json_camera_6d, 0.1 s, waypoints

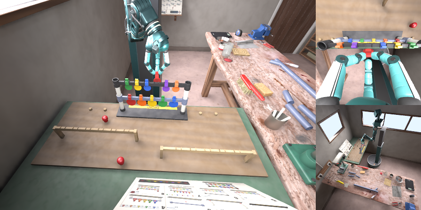R -3 -155 640, -1 79 62, -83 -34 43, 11, tips 0 -15 151, 14 8 152, -9 5 150. Base. Camera 612, 1 -71 -71
{"arm": {"position": [-0.003, -0.155, 0.640], "rotation": [-0.552, 0.511, -0.659, -0.834, -0.345, 0.431], "gripper": 0.011, "thumb": [0.000, -0.015, 0.151], "index": [0.014, 0.008, 0.152], "middle": [-0.009, 0.005, 0.150]}, "base": [0.000, 0.000, 0.000]}

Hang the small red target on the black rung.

{"arm": {"position": [-0.004, -0.150, 0.640], "rotation": [-0.552, 0.511, -0.658, -0.834, -0.344, 0.432], "gripper": 0.000, "thumb": [0.000, -0.013, 0.150], "index": [0.012, 0.004, 0.150], "middle": [-0.010, 0.005, 0.150]}, "base": [0.001, 0.000, 0.000]}
